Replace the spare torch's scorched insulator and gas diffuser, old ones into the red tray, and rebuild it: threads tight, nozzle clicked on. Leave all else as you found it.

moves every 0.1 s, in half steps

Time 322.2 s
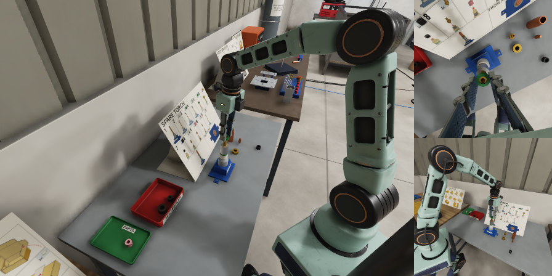C538 R522629416500600500561500579027e576523356

R500536500
R500544500
R500536500
R500518500
R500506500500500500516
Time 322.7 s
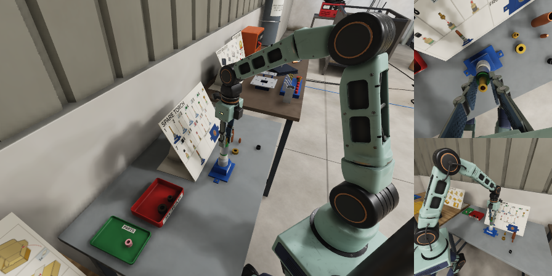C538 R522637416500600500562500579027e575524359

hold
hold
hold
hold
hold
R500478500
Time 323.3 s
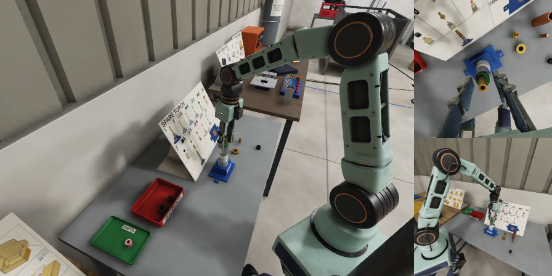C538 R522637416500600500562500579043e575524359

R500454500
R502434502
R504428508
R515442527
R528466549500500498508
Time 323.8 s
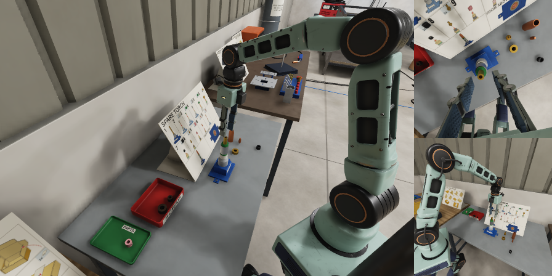C538 R524621419500600500562500579043e578522355

R543492574
R552510588500500500500
R554534590
R545554580
R537578565
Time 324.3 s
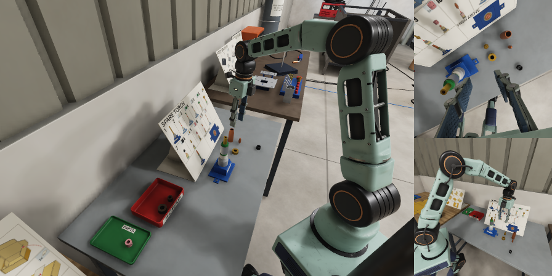C538 R536626440500600499561500579051e578528368

R526596545
R513604523
R506610512
R502608504
R500602500
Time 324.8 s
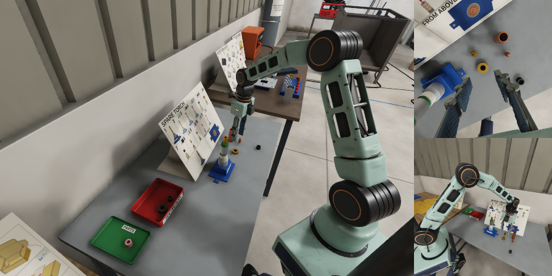C538 R541654447500600499561500579051e575537381

R498582498
R498556500
R500528500
hold
hold
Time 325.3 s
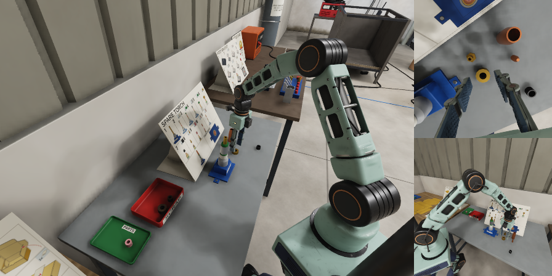C538 R540668446500600500561500579051e572542386

hold
R500516500500502500500
R500530500500506500500
R500536500
R500530500
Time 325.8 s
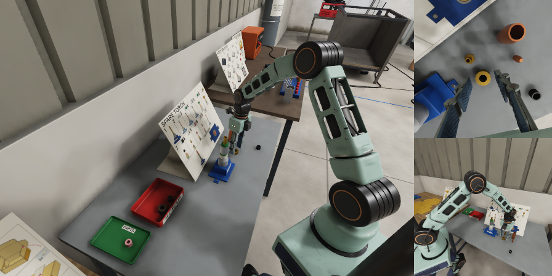C538 R540673446500600500563500577051e571544387

R500518500
hold
hold
R500498500500500500472
hold
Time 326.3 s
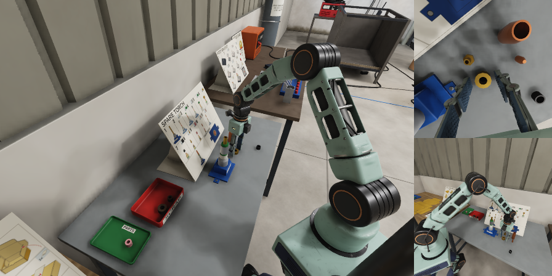C538 R540675446500600500563500577049e571545388

hold
hold
hold
hold
hold
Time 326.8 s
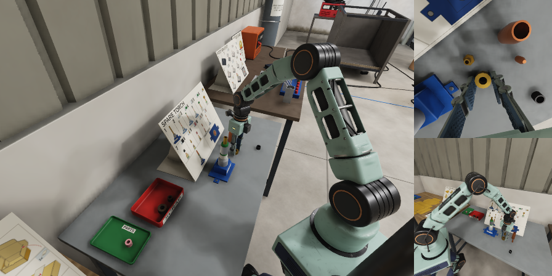C538 R540675446500600500563500577032e571545388

hold
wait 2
R500482500
R500460500500494500500
R500436500500456500500
R500424500500418500500
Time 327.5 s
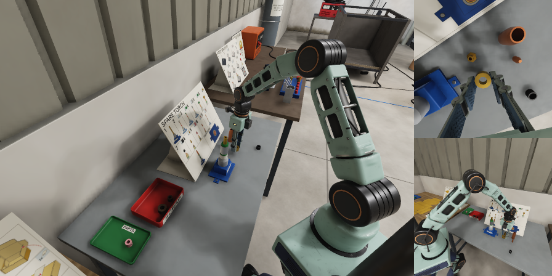C538 R540667446500600500552500585032e573542386

R502414500500398500500
R502410500500394500500
R500410498500396498500
R496410494500396498500
R491412486500394500500
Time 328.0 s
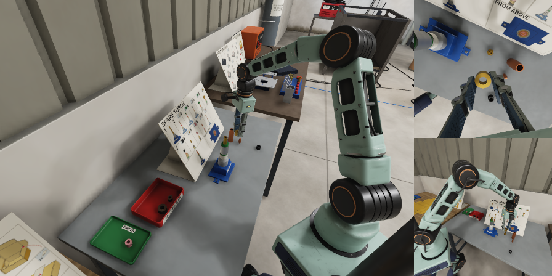C538 R540646446500600500469500595032e584534380

R487414477500392500500
R480424463500392498500
R472434451500392498500
R463450439498396498500
R459462430498394498500
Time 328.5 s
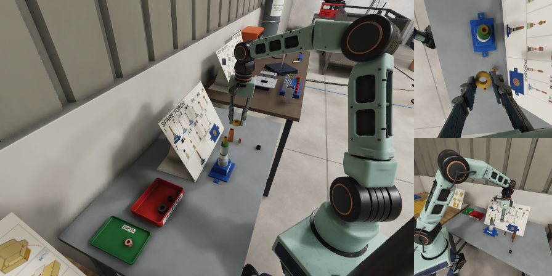C538 R534624435500600500401500515032e589528371

R457480426500394500500
R459490428500398500500
R470498447498418500500
R481502467498436500500e508502506
R487504479498446500500e511506514
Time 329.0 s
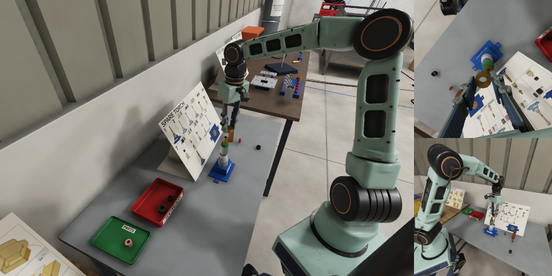C538 R524621420500600501420501440032e591525367

R489506480498452500500e523516531
R491516484500470500500e530522541
R496526494500490500500e522522537
R496520496e511514524
R498508498
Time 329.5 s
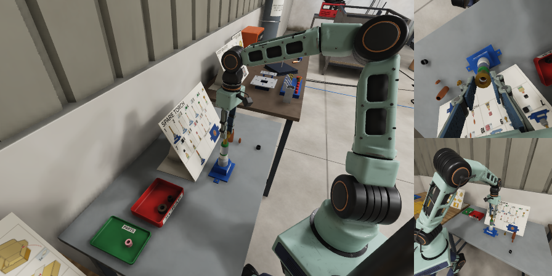C538 R522625416500600500440500420032e596530375

hold
hold
hold
R500502502500498500500
R500506502e506508510
R500508500e509510516
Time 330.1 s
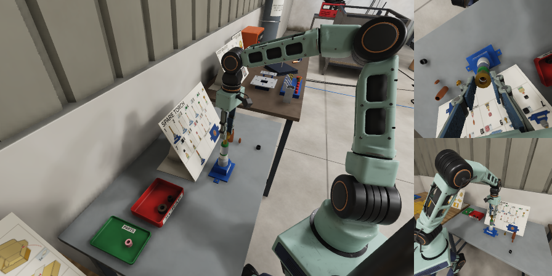C538 R522626416500600500441500419032e596530376

R500510500e509510514
R500510500e504508510
R500510500
R500506500
hold
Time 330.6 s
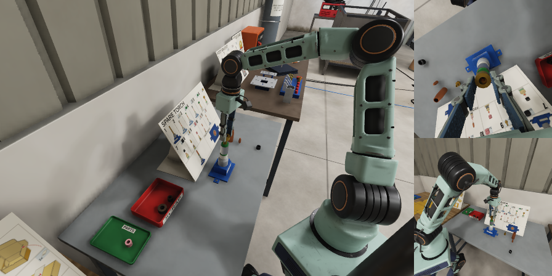C538 R522628416500600500441500420032e597532378

hold
hold
R500510500
R500522500
R500526500
R500522500
